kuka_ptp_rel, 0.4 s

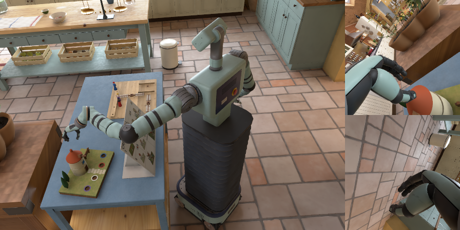R joints -10 30 -11 52 -15 -48 45, 142 -596 658, -50 -61 -61, 87 -35 -36, 30, tips 13 18 105, 17 61 105, 4 60 106. L joints 19 81 -18 81 61 -76 87, 455 669 1089, 8 17 -98, -55 -82 -19, 35, tips 13 -16 105, 18 -63 105, 3 -63 106. Torso joints 377. Base. Camera -644 971 2134, 52 -51 -68, -74 -67 -6

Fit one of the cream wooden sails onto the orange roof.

R: PTP_REL {A1 -0.06, A2 0.00, A3 0.01, A4 0.08, A5 -0.01, A6 -0.02, A7 0.02}
L: PTP_REL {A1 2.26, A2 -1.95, A3 -1.08, A4 3.49, A5 -1.83, A6 -4.79, A7 4.37}
L: GRIP(35.6)
